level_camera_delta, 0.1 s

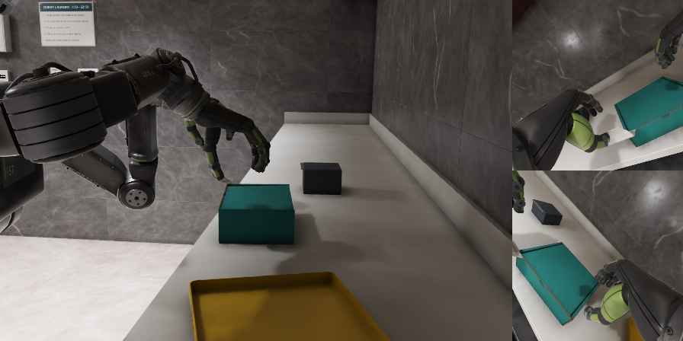R -33 176 918, 16 98 11, 93 -19 33, 55, tips 15 12 124, 21 82 126, 4 83 125, -12 83 122, -28 85 109. L -88 154 1149, 43 90 -10, -90 43 0, 42, tips 15 -17 124, 24 -74 126, 7 -74 125, -10 -40 66, -21 -39 59. Base. Camera 319, 0 19 98, 100 -1 0

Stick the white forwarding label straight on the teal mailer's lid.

R489519551503513490501t500500500i500500500m500500500r500500500l500500500 L501502500495504500496t500495499i499500499m500501499r500500497l500500498 B500500500
